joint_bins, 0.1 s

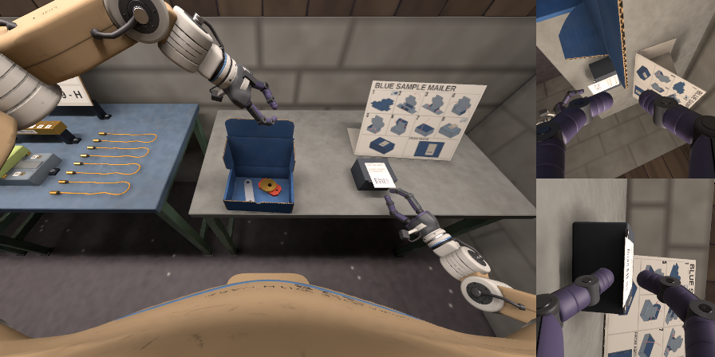R joints -4 63 -59 83 49 21 67, 397 -422 881, 93 34 -13, 13 0 99, 19, tips 0 -18 146, 0 17 147. L joints 98 16 -79 79 -60 7 -35, 508 -15 1129, 25 -63 -73, 93 -6 37, 22, tips 0 20 146, 0 -19 146. Torso joints 552. Base. Head 0 54. Camera 91 -2 1411, 58 0 -81, 0 -100 0

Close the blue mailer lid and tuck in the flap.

128 128 128 129 127 127 127 39 128 128 128 128 128 128 128 129 128 129 128 128 128 45 128 128 128 128 128 128 128 128 128 128 128 128
